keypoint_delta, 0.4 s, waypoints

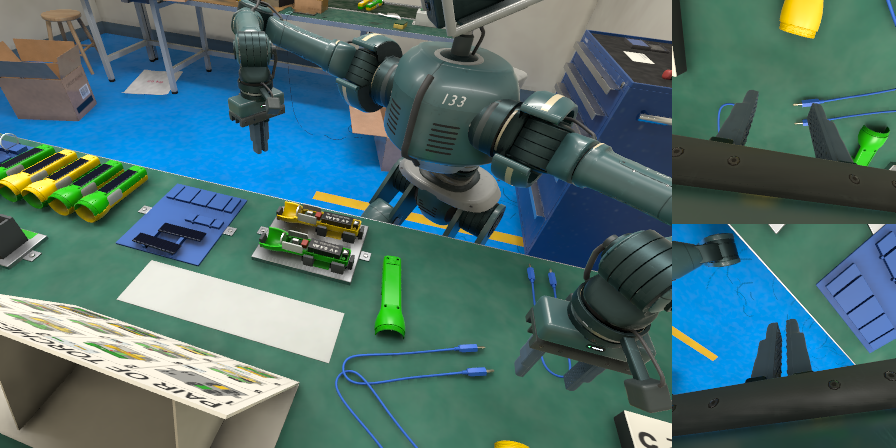R -144 442 734, 0 100 0, -71 -1 -70, 7. L 309 455 225, -1 100 0, -96 -1 27, 53. Base. Camera 571, 4 67 74, 100 -6 0

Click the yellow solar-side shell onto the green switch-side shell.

R500500500503500503497500497 L466512391498499499498500497 B500500500
